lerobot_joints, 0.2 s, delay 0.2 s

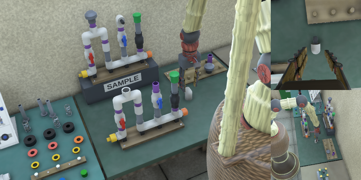R joints 0 37 35 90 0 18 1, 556 0 90, -1 0 -100, -1 -100 0, 56. Torso joints 411. Base. Camera -493 565 1087, 73 -21 -65, -34 -94 -9
{"j1.pos": 0.0, "j2.pos": 37.0, "j3.pos": 35.4, "j4.pos": 90.0, "j5.pos": -0.2, "j6.pos": 18.0, "j7.pos": 0.7, "grip.pos": 42, "t1.pos": 410.8, "forward.pos": 0.0, "left.pos": 0.0, "turn_left.pos": 0.0}

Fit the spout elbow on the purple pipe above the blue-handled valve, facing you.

{"j1.pos": 0.0, "j2.pos": 38.7, "j3.pos": 35.7, "j4.pos": 88.9, "j5.pos": -0.1, "j6.pos": 16.9, "j7.pos": 0.7, "grip.pos": 42, "t1.pos": 410.8, "forward.pos": 0.0, "left.pos": 0.1, "turn_left.pos": 0.0}
